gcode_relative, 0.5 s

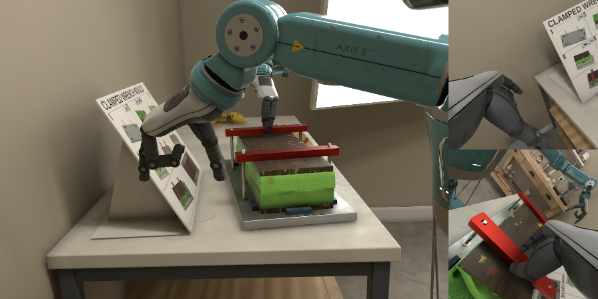R 562 -109 934, 9 4 -100, -32 95 1, 12, tips 17 28 124, 16 66 125, 7 45 63. L 610 447 977, 6 -33 -94, -99 -14 -1, 62, tips 15 5 124, 15 -99 125, 6 -43 74. Base. Camera 426 947 1136, 23 -94 -24, -97 -22 -5

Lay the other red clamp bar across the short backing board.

T1 G91 G1 X0.7 Y1.5 Z-7.5 A0.0 B0.0 C0.0 S0.0
T2 G91 G1 X0.0 Y0.0 Z0.0 A0.0 B0.0 C0.0 S61.5
